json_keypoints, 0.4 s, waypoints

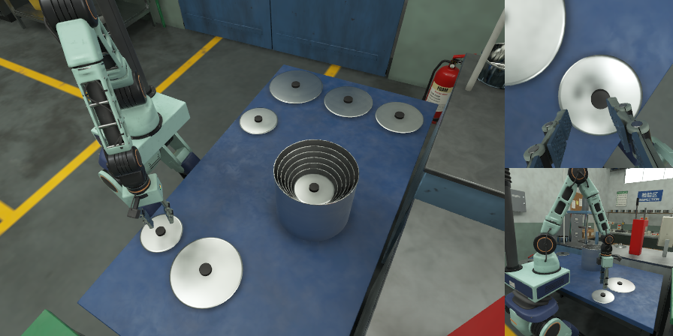R 270 -229 87, 0 0 -100, -71 -70 -1, 51. Base. Camera 866 -506 971, -39 51 -77, 85 51 -9
{"arm": {"points": [269.9, -229.7, 207.1, 295.7, -204.5, 87.4, 245.1, -254.1, 86.9]}, "base": [0.0, 0.0, 0.000]}

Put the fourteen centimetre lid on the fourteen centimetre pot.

{"arm": {"points": [251.0, -244.1, 194.3, 276.6, -220.1, 74.2, 225.6, -269.3, 74.4]}, "base": [0.2, -0.1, 0.000]}
